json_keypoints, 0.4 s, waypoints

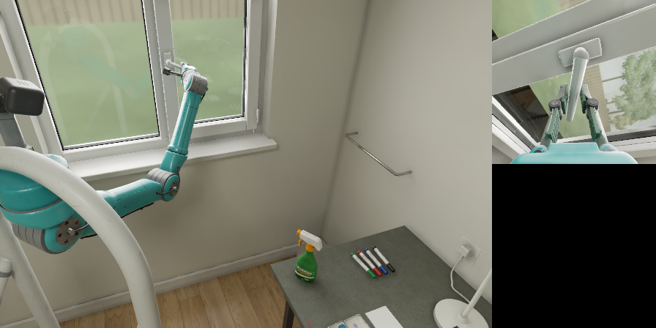R 1145 158 1391, 70 72 -3, 21 -17 96, 20. Camera -62 -677 1841, 77 33 -54, 41 -91 2
{"arm": {"points": [1061.7, 72.6, 1394.5, 1141.3, 161.8, 1371.7, 1149.7, 155.0, 1410.6]}}

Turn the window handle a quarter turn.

{"arm": {"points": [1063.9, 69.7, 1420.0, 1149.1, 154.2, 1409.9, 1148.1, 155.2, 1430.3]}}
